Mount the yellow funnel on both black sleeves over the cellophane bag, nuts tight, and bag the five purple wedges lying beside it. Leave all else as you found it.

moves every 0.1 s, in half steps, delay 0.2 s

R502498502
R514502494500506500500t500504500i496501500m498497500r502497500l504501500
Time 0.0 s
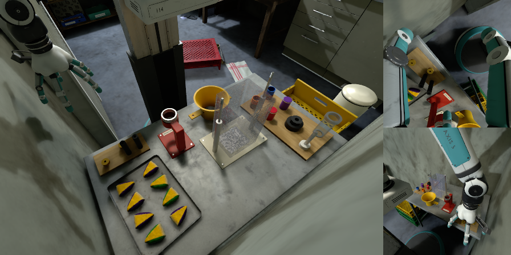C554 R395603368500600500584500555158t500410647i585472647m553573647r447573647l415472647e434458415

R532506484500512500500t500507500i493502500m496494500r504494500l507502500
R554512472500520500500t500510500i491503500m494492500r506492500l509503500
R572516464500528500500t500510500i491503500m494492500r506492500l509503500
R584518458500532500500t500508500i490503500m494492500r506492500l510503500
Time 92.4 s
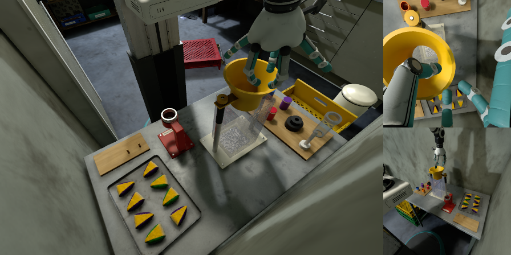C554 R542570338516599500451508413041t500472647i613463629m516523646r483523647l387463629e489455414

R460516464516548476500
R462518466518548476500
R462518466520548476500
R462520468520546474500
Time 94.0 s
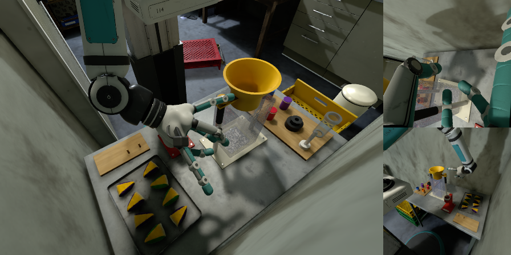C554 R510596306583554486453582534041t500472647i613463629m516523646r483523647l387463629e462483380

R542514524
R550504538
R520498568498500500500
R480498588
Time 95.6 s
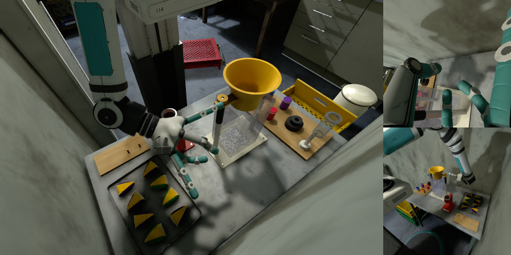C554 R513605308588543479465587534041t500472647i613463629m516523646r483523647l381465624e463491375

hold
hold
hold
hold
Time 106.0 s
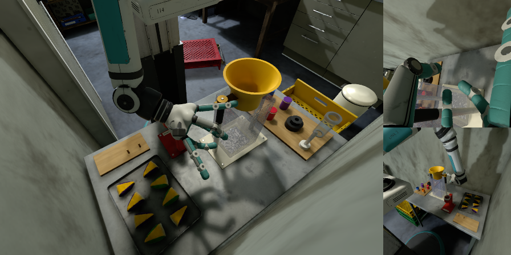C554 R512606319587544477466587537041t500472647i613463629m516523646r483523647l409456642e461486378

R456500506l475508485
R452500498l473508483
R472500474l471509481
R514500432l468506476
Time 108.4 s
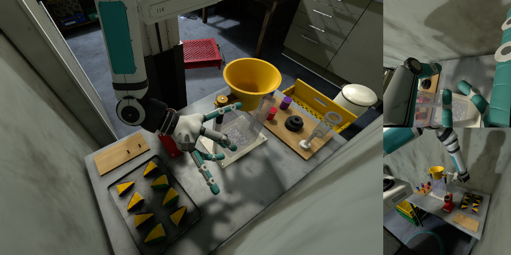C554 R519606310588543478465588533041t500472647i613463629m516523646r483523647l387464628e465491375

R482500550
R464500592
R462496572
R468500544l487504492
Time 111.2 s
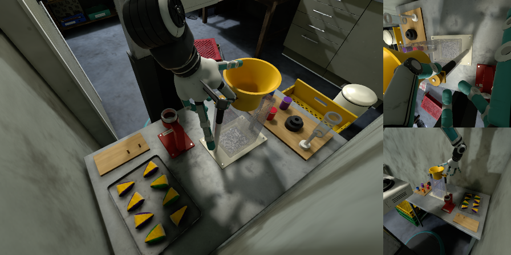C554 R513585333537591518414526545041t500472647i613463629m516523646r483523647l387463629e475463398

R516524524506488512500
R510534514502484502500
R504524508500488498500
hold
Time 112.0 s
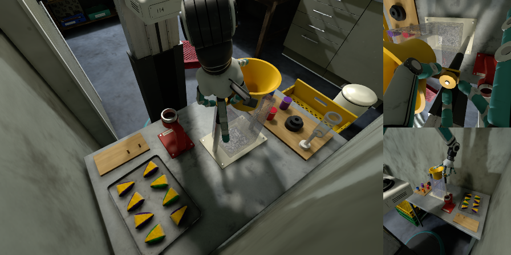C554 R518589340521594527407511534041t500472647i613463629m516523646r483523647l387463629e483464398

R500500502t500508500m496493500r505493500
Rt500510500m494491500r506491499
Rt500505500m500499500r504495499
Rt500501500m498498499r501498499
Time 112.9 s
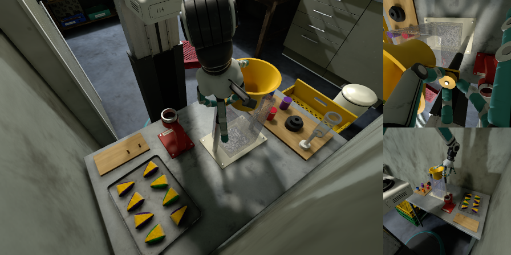C554 R518590340521594526408510538026t500481646i611464631m516519648r488516647l389464631e483464398

R504498508500536498500i494502505m473478480r512477483l506502505
R502498506502536496500i494502505m471479480r510477484l506502504
R500500504502534496500i496501503m469481480r508476484l505502504
R500500502502532496500t501529479m466482479r507475485
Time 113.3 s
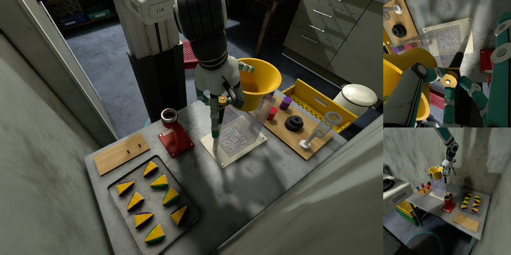C554 R518589341525595520419510558027t500481646i604466637m522516647r494517646l396466637e482461401

R498500502502532496500t501529479r507474484l504501502
R496500504502530496500t501526481r508472482l500501500
R496502504502528498500t500521485m482484486r513473481l500500499
R494502500502526498500m485482486r512473481l502501501
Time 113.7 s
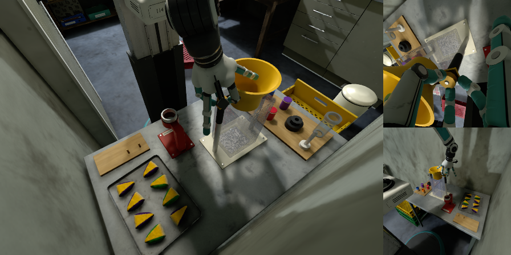C554 R518589340531594513436511576019t500488642i600467640m515512645r493520647l403468642e480459404

R490502498502524498500t500522484r510473482l504501502
R488504496500520500500r508473483l506502503
R488504496500514500500m481484485r509474483
Rl504501502
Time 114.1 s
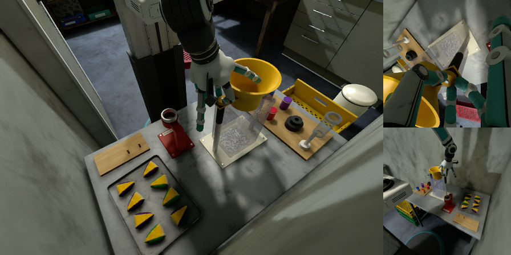C554 R517589340534594508449511585018t500487643i600467640m516511644r496519646l404469642e479458405

Rl503501502
hold
Rt500521484m482485486r510476483
R492502496t500506495i503499498m491497495r501488493l495498497
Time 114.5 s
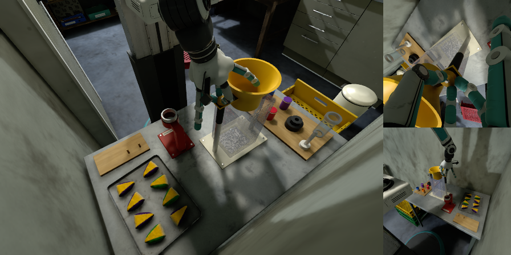C554 R517589340534594506453512587018t500487643i600467640m516511644r496519646l409471645e479458405

R496502498t500472505i504499497m509523504r482514503l488496493
Rt500450505i510497492m523537504r470535502l481494487
Rt500448505m523537503r469533501l484495488
Rt500467499i507498494m518527499r477525498l489496491
R498494502500500502500t500488498i504499496m508514498r488511498l493498494
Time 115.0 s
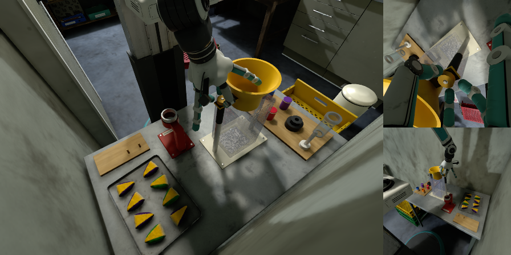C554 R517589339534594506454511588076t500452648i606466636m528535649r477539649l396466637e479458405

R494476502500492502500i504499496
R488458500500486500500
R482456498498492500500i502499498
R478464494496504500500i502499498
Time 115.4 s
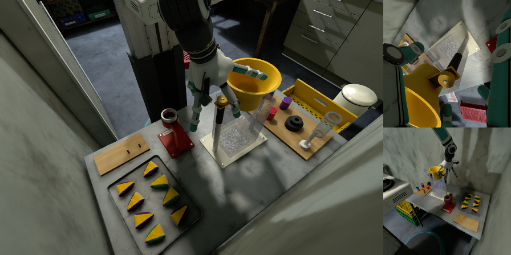C554 R517587339533594507452511587119t500432646i609465633m539554647r461555647l388464629e479457406

R466488486492520500500
R450512476488532498500i504499496
R436534466482544498500
R428548458480550500500
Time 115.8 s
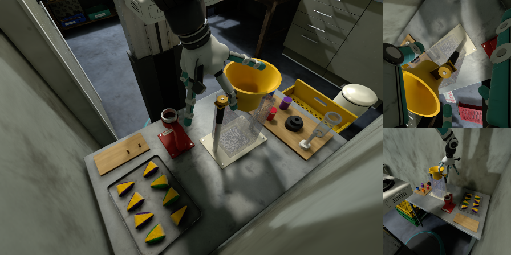C554 R512581337533594503454514588120t500432646i609465633m540555647r460555647l387464629e476454410

R426556456480552500500
R424560456480552502500
R424560454482550508500
R424560452484548514500
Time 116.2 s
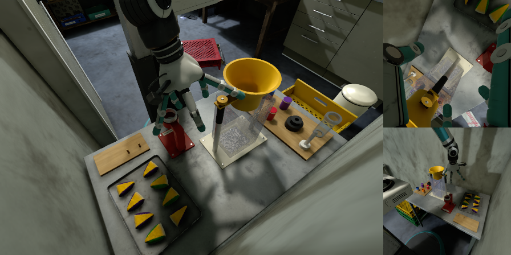C554 R497590328531593479487526596120t500432646i609465633m540555647r460555647l387464629e471455408

R426560450486546516500
R426558450486544518500
R426558448486540518500
R428558448484540518500
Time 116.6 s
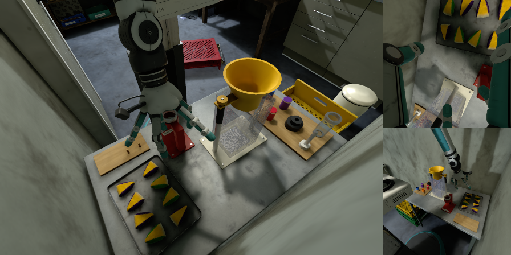C554 R479605315510591459521538590120t500432646i609465633m540555647r460555647l387464629e470464396

R428556446482540520500
R430556444482540520500
R432558444484542520500
R434560444486544518500
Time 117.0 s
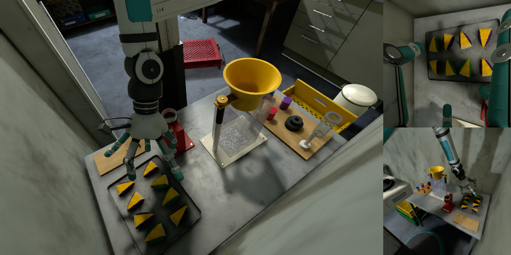C554 R464616305487586451538550578120t500432646i609465633m540555647r460555647l387464629e470474387

R440564448490542518500
R448566454494538516500
R468562470496524512500
R484554486498510506500
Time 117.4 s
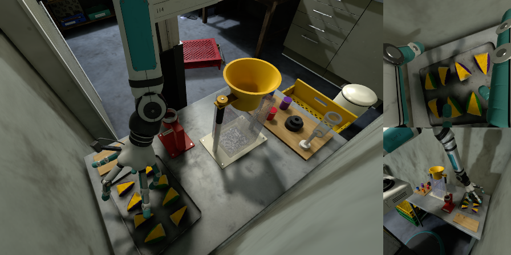C554 R447631291458577453553563556120t500432646i609465633m540555647r460555647l387464629e471498372

R494532496
hold
hold
hold
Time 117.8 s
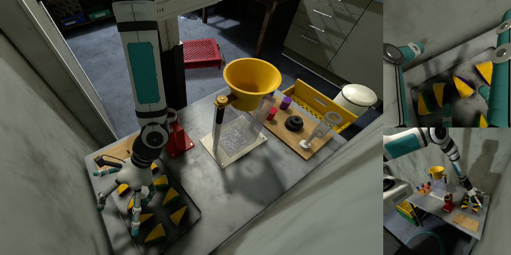C554 R443641288451575456555566551120t500432646i609465633m540555647r460555647l387464629e471506370

R502498502
R500500502t500502500m499499500r501499500
R500514502t500506500m497496500r503496500
R498530502t500509500m495494500r505493500
R496542500t500510500m494492500r506491500
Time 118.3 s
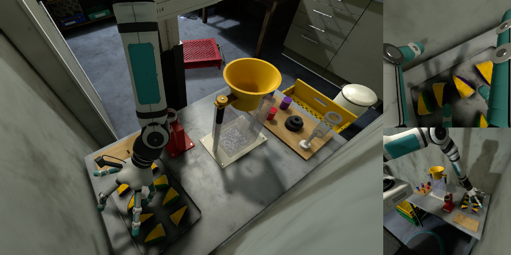C554 R444641288451575455555566551120t500432646i609465633m540555647r460555647l387464629e471507369

R494548500t500508500m494491500r506491500
R496544498m493491500r507491500
R498534498t500505500m493491500r507491500
R498518500t500507500m493490500r507490500
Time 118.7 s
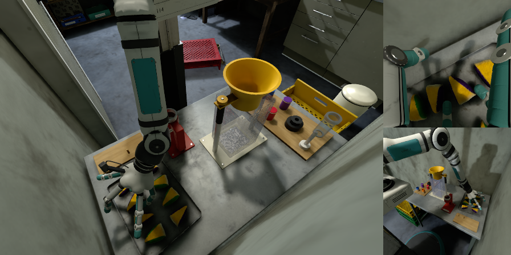C554 R443651288451575455555566551095t500444646i609465633m533545647r467545647l387464629e471517367

Rt500509500m493490500r507490500
R500498502t500510500m493490500r507490500
R500500502t500511501m495494500r507491500
Rt500511500m496495499r504496499
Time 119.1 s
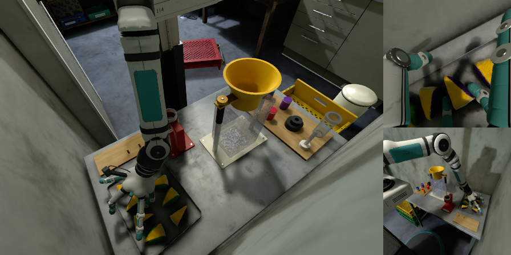C554 R442655287451575455555566551075t500451646i609465633m526535647r474535647l387464629e471519367

R500500502t500501500m497498499
R500500502t500504498i503499497m494494498r505495498l503501502
Rt500503500i504499496m497498500r503498500l500499500
R500500502t500503500m498499500r502500500l500499500
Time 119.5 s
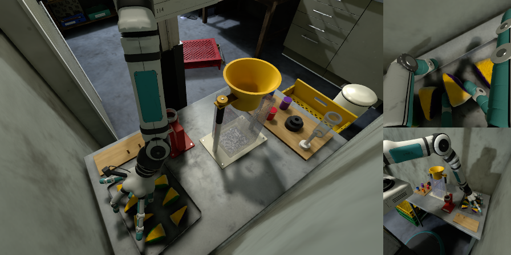C554 R442655287451575455555566551058t500463647i609465633m523529647r478529647l387464629e471520367

Rt500505499i502499498m496497499r504498499l502501502
R500500502t500501501i504498496m498500500r502499500l500501500
R500500502t500501500m497499499r503499499
Rt500504499i502499498m495496498r505496498l502500501
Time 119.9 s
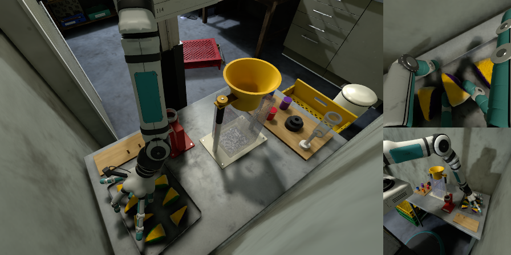C554 R442656287451575455555566551051t500467646i609465633m521526647r479527647l389464631e471520367

Rt500500501i504499496m498500500r502500500l499499499
Rt500499501m498501500r502501500
hold
Rm497501500r503501500
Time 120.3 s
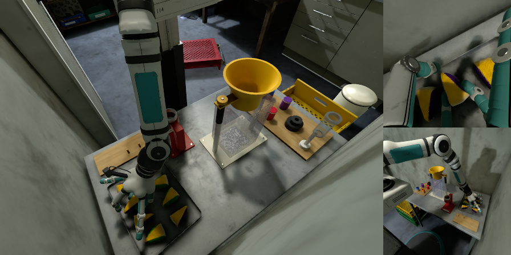C554 R443656287451575455555566551048t500469646i610464632m520525646r479526646l389464631e471521367

R500496502
R500488502
R500476504m497500499r504499499
R500462502m496500499
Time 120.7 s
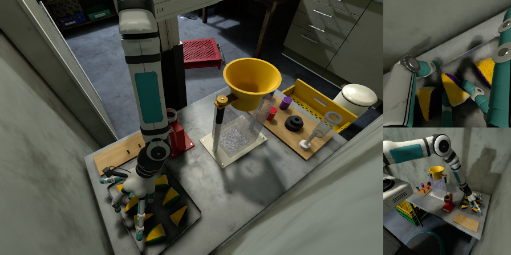C554 R443656287451575455555566551052t500467647i610464631m521528647r479528647l387463629e471520367

R500450502r504498499
R500438502m496499499r504498499
R500436504
R500458502r504499499
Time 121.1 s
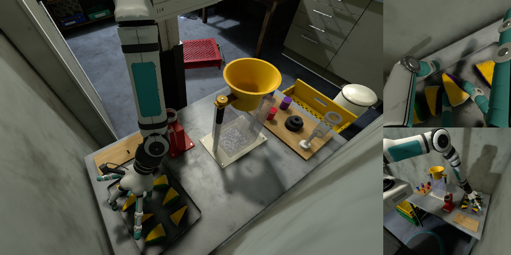C554 R443649287451575455555566551052t500467647i611464631m520528647r479528647l387463629e471514368

Rr504499499
hold
Rm496498499
Rr504499499
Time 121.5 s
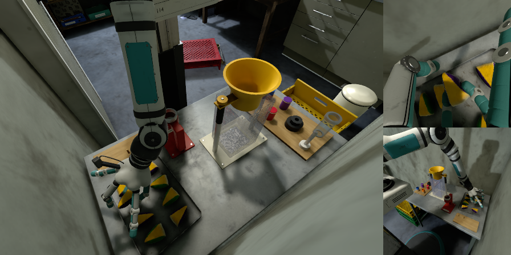C554 R443640287452575455555566551051t500467647i611464631m520528647r480527647l387463629e471506370

hold
hold
hold
R506470508r505498499
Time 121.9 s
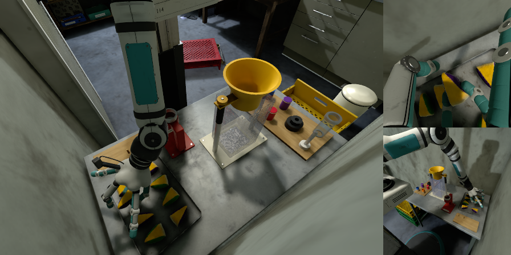C554 R443640287451575455555566551050t500467647i611464631m519527647r480527647l387463629e471506369

R516440514500496500500
R536422526504490500500m497499499
R552420540508484498500
R564420546508480498500r504500499
